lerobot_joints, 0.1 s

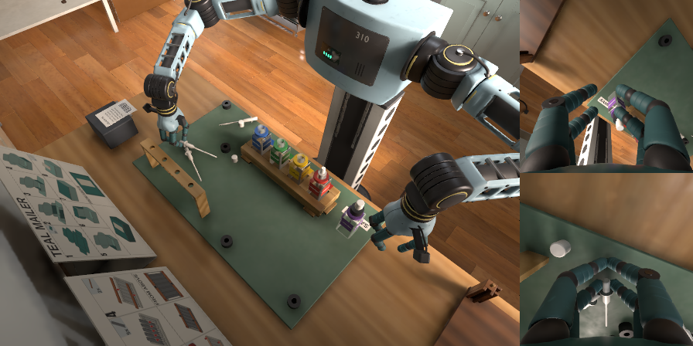R joints 67 59 -83 88 -101 77 8, 495 -328 834, 0 1 -100, -93 -37 0, 0, tips 18 -5 130, 19 8 130, -19 12 132, -19 -12 131. L joints 82 81 -71 114 -87 101 -16, 408 365 1027, -1 0 -100, 66 -76 -1, 24, tips 18 20 131, 19 -20 131, -19 -20 131, -19 20 131. Torso joints 704. Base. Camera 793 360 1659, -40 -40 -83, -71 70 1
{"right_j1.pos": 67.1, "right_j2.pos": 58.6, "right_j3.pos": -83.3, "right_j4.pos": 88.4, "right_j5.pos": -101.3, "right_j6.pos": 76.5, "right_j7.pos": 8.4, "right_grip.pos": 0, "right_thumb_x.pos": 18.3, "right_thumb_y.pos": -5.1, "right_thumb_z.pos": 130.2, "right_index_x.pos": 18.6, "right_index_y.pos": 7.8, "right_index_z.pos": 130.4, "right_middle_x.pos": -18.6, "right_middle_y.pos": 11.7, "right_middle_z.pos": 131.6, "right_ring_x.pos": -18.6, "right_ring_y.pos": -12.1, "right_ring_z.pos": 131.3, "left_j1.pos": 81.9, "left_j2.pos": 81.0, "left_j3.pos": -71.2, "left_j4.pos": 113.8, "left_j5.pos": -86.8, "left_j6.pos": 100.6, "left_j7.pos": -16.2, "left_grip.pos": 21, "left_thumb_x.pos": 18.5, "left_thumb_y.pos": 20.2, "left_thumb_z.pos": 130.8, "left_index_x.pos": 18.6, "left_index_y.pos": -19.9, "left_index_z.pos": 131.0, "left_middle_x.pos": -18.6, "left_middle_y.pos": -19.9, "left_middle_z.pos": 130.7, "left_ring_x.pos": -18.6, "left_ring_y.pos": 19.7, "left_ring_z.pos": 130.7, "t1.pos": 704.4, "forward.pos": 0.0, "left.pos": 0.0, "turn_left.pos": 0.0}

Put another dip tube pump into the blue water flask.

{"right_j1.pos": 70.9, "right_j2.pos": 60.8, "right_j3.pos": -81.8, "right_j4.pos": 95.0, "right_j5.pos": -101.8, "right_j6.pos": 82.7, "right_j7.pos": 16.0, "right_grip.pos": 0, "right_thumb_x.pos": 18.3, "right_thumb_y.pos": -2.8, "right_thumb_z.pos": 129.2, "right_index_x.pos": 18.6, "right_index_y.pos": 4.0, "right_index_z.pos": 128.6, "right_middle_x.pos": -18.6, "right_middle_y.pos": 5.7, "right_middle_z.pos": 128.5, "right_ring_x.pos": -18.6, "right_ring_y.pos": -5.3, "right_ring_z.pos": 128.8, "left_j1.pos": 81.9, "left_j2.pos": 81.1, "left_j3.pos": -71.2, "left_j4.pos": 113.8, "left_j5.pos": -86.8, "left_j6.pos": 100.6, "left_j7.pos": -16.2, "left_grip.pos": 21, "left_thumb_x.pos": 18.5, "left_thumb_y.pos": 20.1, "left_thumb_z.pos": 130.8, "left_index_x.pos": 18.6, "left_index_y.pos": -19.4, "left_index_z.pos": 130.9, "left_middle_x.pos": -18.6, "left_middle_y.pos": -20.0, "left_middle_z.pos": 130.6, "left_ring_x.pos": -18.6, "left_ring_y.pos": 19.0, "left_ring_z.pos": 130.6, "t1.pos": 704.4, "forward.pos": -0.1, "left.pos": -0.1, "turn_left.pos": 0.0}
